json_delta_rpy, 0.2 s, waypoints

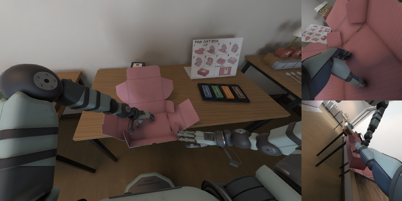R 280 -222 855, 13 37 -92, 29 87 39, 25, tips 46 87 62, 22 121 81, 4 129 84, -14 120 85. L 444 -14 813, 1 -2 -100, -34 94 -3, 81, tips 12 10 102, 17 -89 104, 3 -90 105, -10 -90 102. Base. Camera 127 -10 1385, 65 -7 -76, -11 -99 0

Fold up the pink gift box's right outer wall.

{"right": {"position": {"x": 11.1, "y": 22.9, "z": -24.7}, "rotation": {"roll": -0.9, "pitch": 0.6, "yaw": -5.5}, "grip": 0.30, "thumb": {"thumb_x": 0.6, "thumb_y": 0.2, "thumb_z": -0.2}, "index": {"index_x": -0.3, "index_y": 0.1, "index_z": 0.1}, "middle": {"middle_x": 0.0, "middle_y": -2.0, "middle_z": 3.0}, "ring": {"ring_x": 0.0, "ring_y": 2.0, "ring_z": -3.0}}, "left": {"position": {"x": 10.3, "y": 2.3, "z": -6.7}, "rotation": {"roll": 0.2, "pitch": 0.3, "yaw": 0.2}, "grip": 0.89, "thumb": {"thumb_x": 0.7, "thumb_y": -5.0, "thumb_z": 0.9}, "index": {"index_x": -0.1, "index_y": 0.2, "index_z": 0.0}, "middle": {"middle_x": -0.7, "middle_y": 4.6, "middle_z": 0.5}, "ring": {"ring_x": -0.2, "ring_y": 0.1, "ring_z": 0.2}}, "base": {"forward": 0.0, "left": -0.1, "turn_left": 0.0}}
